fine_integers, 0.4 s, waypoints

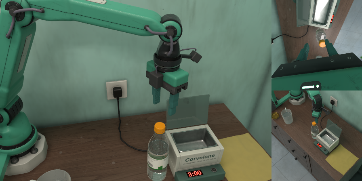R 471 -146 264, 0 0 -100, 42 -91 0, 54. Camera 293 -633 652, 16 82 -55, 98 -20 -1
47101,-14623,26362,30696,6685,1,5439

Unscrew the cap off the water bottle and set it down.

45338,-17736,24883,31395,-1097,4,5439
